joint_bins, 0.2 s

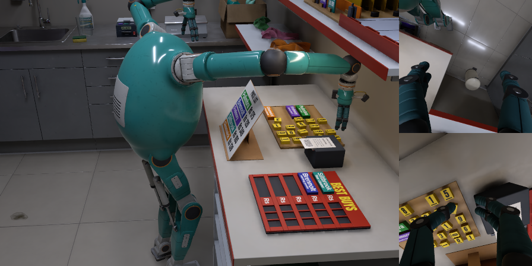R joints 99 83 -100 61 -67 81 -55, 501 -550 113, 0 1 -100, -64 -77 -1, 35, tips 0 -27 145, 12 25 147, -12 25 146. L joints 151 113 -109 127 -59 107 136, 268 365 272, -1 0 -100, -3 100 0, 126, tips 0 75 145, 12 -74 147, -12 -74 147. Torso joints 474. Base. Camera -587 -1645 822, 37 81 -46, 91 -42 -1

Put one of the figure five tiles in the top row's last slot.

119 112 132 125 126 118 103 71 128 128 128 128 128 128 128 128 128 128 128 128 128 128 128 129 255 128 128 128 128 128 128 128 128 128 128 128 128 128
